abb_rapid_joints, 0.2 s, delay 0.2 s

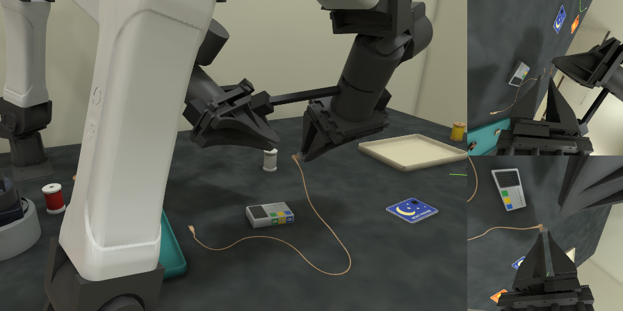R joints 8 18 94 50 65 24, 426 -158 99, 22 46 -86, 15 85 50, 11. L joints 53 16 112 -1 81 -101, 388 -112 113, 34 -73 -60, 18 -57 80, 17. Camera 53 -532 310, 49 78 -38, 85 -53 0
T_ROB_R: MoveAbsJ [8.1,18.0,93.7,50.2,64.7,24.1], vmax, fine, tool0;
T_ROB_R: g_MoveTo 11.1;
T_ROB_L: MoveAbsJ [53.2,15.9,111.9,-0.6,80.8,-101.3], vmax, fine, tool0;
T_ROB_L: g_MoveTo 17.1;

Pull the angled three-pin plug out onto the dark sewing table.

T_ROB_R: MoveAbsJ [8.1,18.0,93.7,50.2,64.7,24.3], vmax, fine, tool0;
T_ROB_R: g_MoveTo 8.0;
T_ROB_L: MoveAbsJ [53.8,17.3,111.7,-2.5,80.9,-100.3], vmax, fine, tool0;
